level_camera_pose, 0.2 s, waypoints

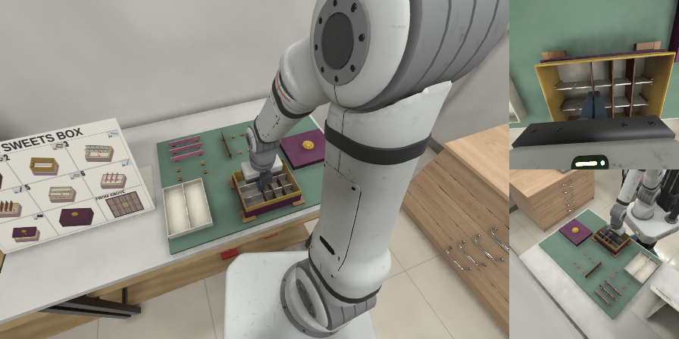R 20 596 372, 0 100 0, 94 1 34, 1. Camera 651, 0 80 59, 100 0 0
R505649343500600500594501534001

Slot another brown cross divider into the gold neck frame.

R505652343500600500594501534000
